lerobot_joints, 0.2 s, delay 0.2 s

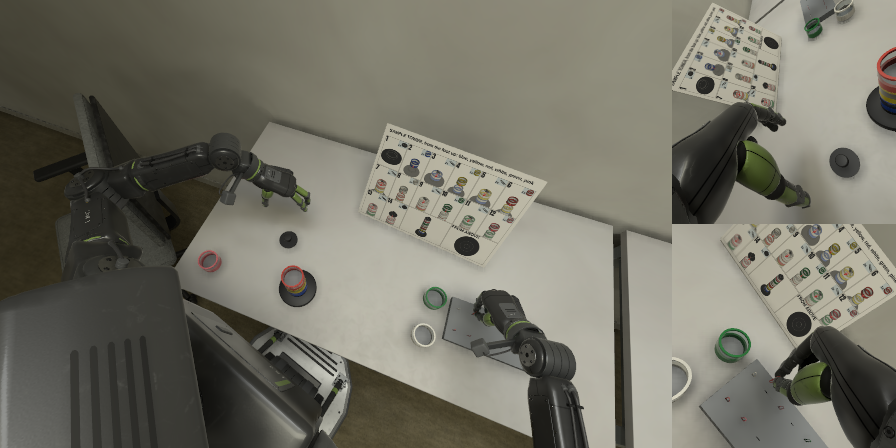R joints 34 72 -44 103 82 -47 -14, 470 -331 113, 3 2 -100, 81 59 4, 0, tips 15 41 124, 17 52 125, 6 43 66, -9 41 58, -21 41 53. L joints 35 66 -37 119 84 -64 -17, 407 230 159, 0 0 -100, -54 84 0, 93, tips 15 8 124, 24 -101 125, 6 -101 125, -9 -40 66, -21 -39 59. Torso joints 460. Base. Camera 161 -123 877, 35 26 -90, 59 -81 0
{"right_j1.pos": 34.1, "right_j2.pos": 71.7, "right_j3.pos": -43.8, "right_j4.pos": 103.3, "right_j5.pos": 82.1, "right_j6.pos": -47.1, "right_j7.pos": -14.2, "right_grip.pos": 0, "right_thumb_x.pos": 14.8, "right_thumb_y.pos": 41.4, "right_thumb_z.pos": 123.9, "right_index_x.pos": 16.8, "right_index_y.pos": 52.1, "right_index_z.pos": 125.4, "right_middle_x.pos": 6.5, "right_middle_y.pos": 43.5, "right_middle_z.pos": 65.6, "right_ring_x.pos": -9.5, "right_ring_y.pos": 40.6, "right_ring_z.pos": 57.5, "right_little_x.pos": -21.4, "right_little_y.pos": 40.6, "right_little_z.pos": 52.5, "left_j1.pos": 35.1, "left_j2.pos": 66.3, "left_j3.pos": -37.5, "left_j4.pos": 118.7, "left_j5.pos": 83.6, "left_j6.pos": -63.6, "left_j7.pos": -17.4, "left_grip.pos": 97, "left_thumb_x.pos": 15.1, "left_thumb_y.pos": 7.5, "left_thumb_z.pos": 124.1, "left_index_x.pos": 23.6, "left_index_y.pos": -101.1, "left_index_z.pos": 125.3, "left_middle_x.pos": 6.4, "left_middle_y.pos": -100.9, "left_middle_z.pos": 125.4, "left_ring_x.pos": -9.5, "left_ring_y.pos": -40.2, "left_ring_z.pos": 65.6, "left_little_x.pos": -21.4, "left_little_y.pos": -39.0, "left_little_z.pos": 59.3, "t1.pos": 459.8, "forward.pos": 0.0, "left.pos": 0.0, "turn_left.pos": 0.0}

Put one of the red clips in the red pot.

{"right_j1.pos": 35.6, "right_j2.pos": 68.3, "right_j3.pos": -44.2, "right_j4.pos": 114.6, "right_j5.pos": 84.2, "right_j6.pos": -51.8, "right_j7.pos": -19.2, "right_grip.pos": 0, "right_thumb_x.pos": 16.8, "right_thumb_y.pos": 52.5, "right_thumb_z.pos": 120.9, "right_index_x.pos": 18.6, "right_index_y.pos": 41.0, "right_index_z.pos": 121.0, "right_middle_x.pos": 6.5, "right_middle_y.pos": 44.5, "right_middle_z.pos": 62.4, "right_ring_x.pos": -10.5, "right_ring_y.pos": 41.5, "right_ring_z.pos": 56.7, "right_little_x.pos": -21.5, "right_little_y.pos": 41.9, "right_little_z.pos": 50.8, "left_j1.pos": 35.8, "left_j2.pos": 66.2, "left_j3.pos": -36.3, "left_j4.pos": 110.6, "left_j5.pos": 79.1, "left_j6.pos": -61.8, "left_j7.pos": -11.0, "left_grip.pos": 98, "left_thumb_x.pos": 15.0, "left_thumb_y.pos": 7.7, "left_thumb_z.pos": 124.0, "left_index_x.pos": 23.5, "left_index_y.pos": -100.9, "left_index_z.pos": 125.0, "left_middle_x.pos": 6.3, "left_middle_y.pos": -101.7, "left_middle_z.pos": 125.5, "left_ring_x.pos": -9.5, "left_ring_y.pos": -40.2, "left_ring_z.pos": 65.6, "left_little_x.pos": -21.2, "left_little_y.pos": -39.2, "left_little_z.pos": 59.3, "t1.pos": 459.8, "forward.pos": 0.1, "left.pos": -0.2, "turn_left.pos": 0.0}
